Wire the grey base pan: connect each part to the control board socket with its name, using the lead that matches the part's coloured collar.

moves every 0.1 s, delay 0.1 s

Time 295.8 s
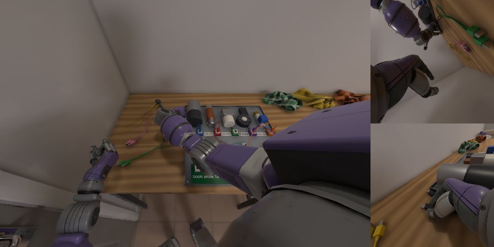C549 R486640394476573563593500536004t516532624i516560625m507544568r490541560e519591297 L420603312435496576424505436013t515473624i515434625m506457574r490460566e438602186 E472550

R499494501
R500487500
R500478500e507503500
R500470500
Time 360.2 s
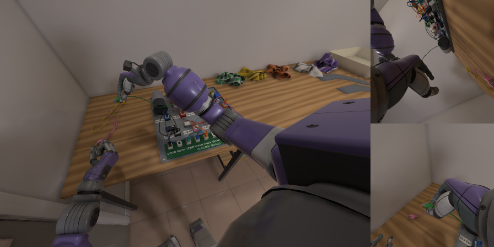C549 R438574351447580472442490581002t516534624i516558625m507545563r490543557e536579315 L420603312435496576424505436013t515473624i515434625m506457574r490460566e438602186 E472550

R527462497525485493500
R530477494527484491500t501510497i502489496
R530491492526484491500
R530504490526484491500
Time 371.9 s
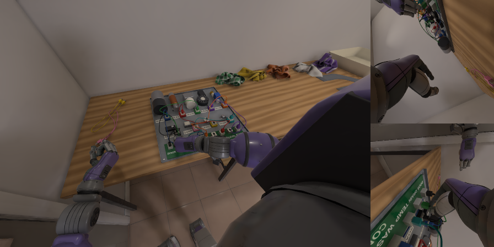C549 R495627334476560577405500470000t512540623i516556625m506544567r490542559e598577287 L420603312435496576424505436013t515473624i515434625m506457574r490460566e438602186 E472550

R504511502t502503499i501492498
Rm500500501r500499501
R504510503t502503499
hold
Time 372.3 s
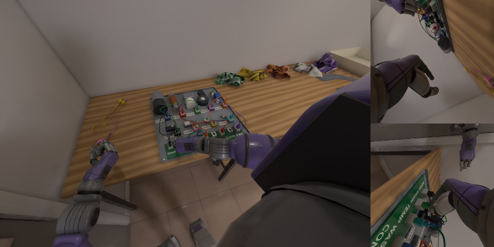C549 R495628334475559577405499470000t514541623i516557626m506544568r490542560e598578286 L420603312435496576424505436013t515473624i515434625m506457574r490460566e438602186 E472550

R504509503
R502502503t502499500i501495498m500500501r500500501
R499496502t501491501i500503499m500500502r500500504
R499494502t500486501i499508499m500501504r500499505
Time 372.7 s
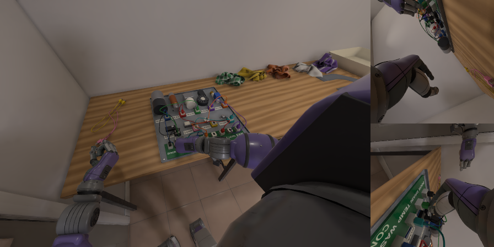C549 R495628333476560576404500470000t515541623i516558626m506544569r490541561e598577286 L420603312435496576424505436013t515473624i515434625m506457574r490460566e438602186 E472550

R500495501i499509500
R500493497m500500502
R501490493m500500502
R504482488i500501500
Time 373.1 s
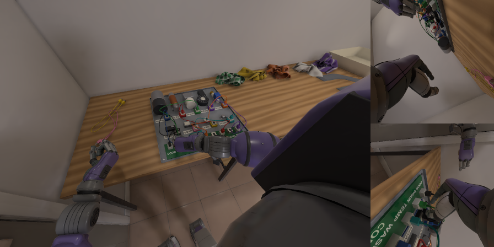C549 R495625333477560576404501471012t515528624i515566625m506544573r490540566e598576287 L420603312435496576424505436013t515473624i515434625m506457574r490460566e438602186 E472550

R505475483499500500500m500499501 L500499500500500498500
R501470483495500501500m500499501 L499492501498499490500
R495468488490501503500 L498484503496497480500
R488469498481502505500 L496481505496495475500
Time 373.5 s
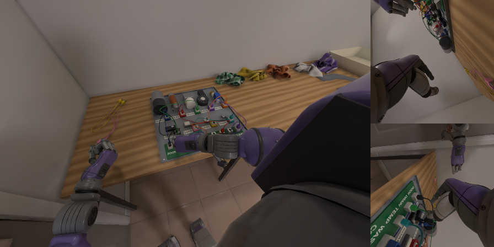C549 R495614326476564574404498471012t515528624i515566625m506544574r490540566e602571288 L420601312435503576425511435013t515473624i515434625m506457574r490460566e438602186 E472550

R482473505472503507500 L494482506496494473500
R479477510468503507500 L493484507496494473500
R477479513467504506500 L492485508497494473500
R477482514467504504500 L492487508498494475500e512506527
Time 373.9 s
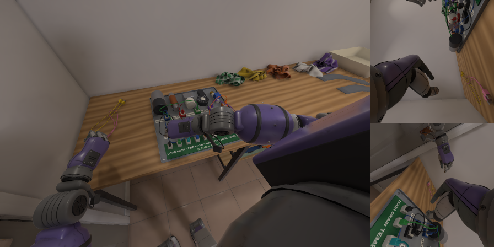C549 R488604327473585546404480480012t515528624i515566625m506544574r490540566e598565299 L417595315436533569440533428013t515473624i515434625m506457574r490460566e444605193 E472550

R476484515466504503500 L491488508498493475500e504504526
R476485516466505501500 L490489508498492475500e498502526
R476488516466505500500 L489490508499491475500e494501526
R476489516467505498500 L489490509500490474500e490499526
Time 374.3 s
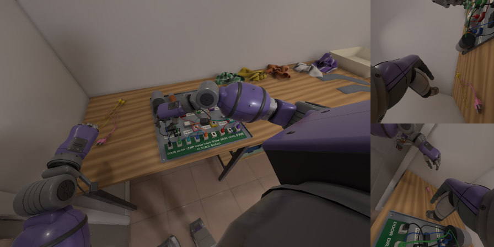C549 R478598332472596504404472498012t515528624i515566625m506544574r490540566e587565310 L414591318445557561463549421013t515473624i515434625m506457574r490460566e447607204 E472550

R477491516467505496500 L489490510500489473500e485497525
R478491515468505494500 L488491510500488472500e483495525
R480494515469505493500 L487492510501486471500e483494524
R483496513473505492500 L486493510501485470500e483493523
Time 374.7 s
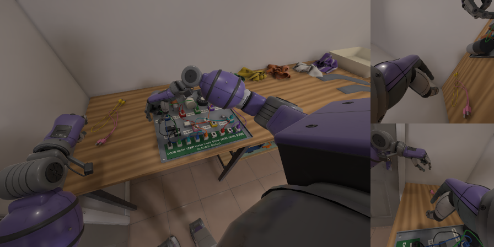C549 R469594337476589461403482517012t515528624i515566625m506544574r490540566e570568318 L410588321462575554498557418013t515473624i515434625m506457574r490460566e441606215 E472550

R487498511476505492500 L487493510502484470500e483492522
R492499507482504494500 L487494510503483471500e484492520
R497501504489502496500 L487496510503482472500e484492517
R499500501495501498500 L487496510504482473500e484491515
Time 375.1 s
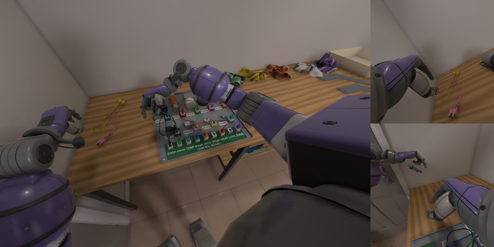C549 R464592340481574436403498526012t515528624i515566625m506544574r490540566e556567322 L405585326485585550541551424013t515473624i515434625m506457574r490460566e435603224 E472550

L487497509505481474500e488491514
R500501500 L488500508505480474500e494494514
L489501508506479475500e494494513
L490504507506478476500e497495511
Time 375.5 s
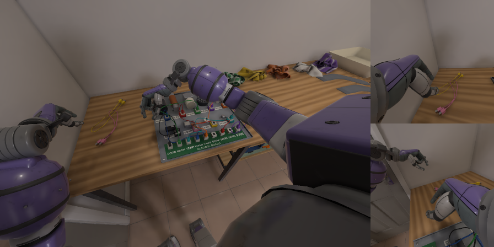C549 R464592340482573434403500526012t515528624i515566625m506544574r490540566e555567323 L400585330503584554576533444013t515473624i515434625m506457574r490460566e429599231 E472550

L491506506506478477500e497495509
L493508505506480480500e496496506
L494510504505483484500e500499504
L496509502504486488500e501500502
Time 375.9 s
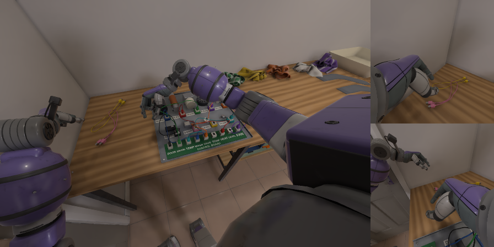C549 R464593340482573434403500526012t515528624i515566625m506544574r490540566e555567323 L397587332511577563596510472013t515473624i515434625m506457574r490460566e428598234 E472550

L499507501503490491500e498499499
L500506500502495495500e497500497
L500502500
L500501500500500500500
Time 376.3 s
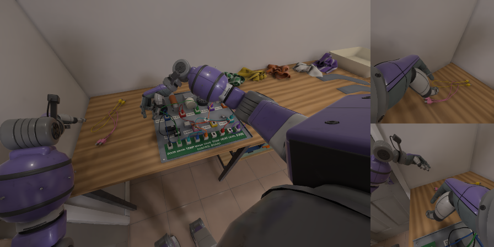C549 R464592340482573434403500526012t515528624i515566625m506544574r490540566e555567323 L396590333511573567599500484013t515473624i515434625m506457574r490460566e427597235 E472550

L500499500
B501500500
B508501497
B521503490
